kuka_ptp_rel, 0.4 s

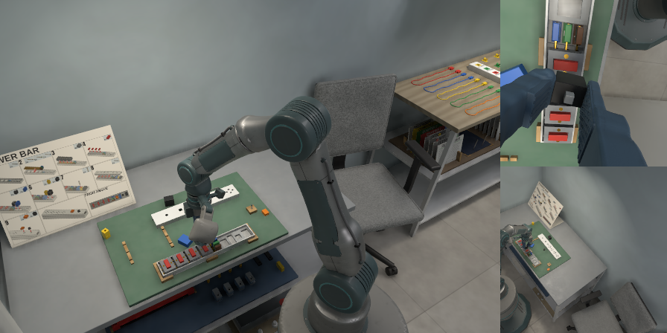R joints -20 19 117 6 49 -60, 433 170 920, -11 4 -99, -96 24 12, 28. Torso joints 112. Base. Camera -285 532 1862, 62 -46 -64, -59 -81 1

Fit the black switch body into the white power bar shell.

PTP_REL {A1 7.92, A2 1.29, A3 4.22, A4 -1.65, A5 -4.36, A6 -14.09}
GRIP(18.7)
